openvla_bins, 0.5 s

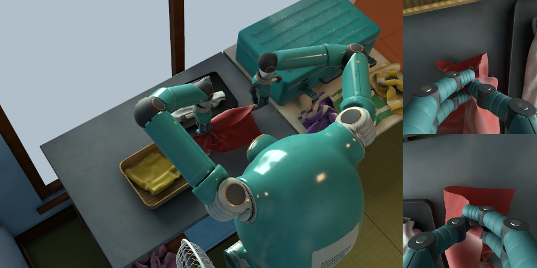R 210 -117 1914, -9 55 83, 49 75 -45, 0, tips 0 -2 145, 12 0 145, -12 5 148. L -1 -20 1854, -3 51 86, -39 -80 46, 0, tips 0 5 144, 12 -2 148, -12 -3 146. Base. Camera 2466, 2 -52 -85

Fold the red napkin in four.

135 155 130 130 133 131 0 128 128 128 128 128 128 128 128 128 137 148 133 128 128 128 0 128 128 128 128 128 128 128 128 128 128 128 128
